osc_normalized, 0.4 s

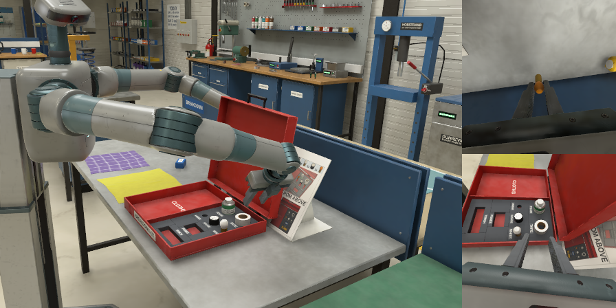R 654 -223 973, -15 64 -75, 97 23 0, 47. L 793 405 901, 35 15 -93, -39 92 0, 23. Base. Camera 377 -1386 1513, 16 94 -31, 99 -16 2

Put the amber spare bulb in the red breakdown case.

[-0.002, -0.001, 0.001, 0.000, 0.000, 0.000, 0.27, -0.470, 0.016, 0.295, -0.027, 0.192, -0.406, 0.69, 0.000, 0.000, 0.000]
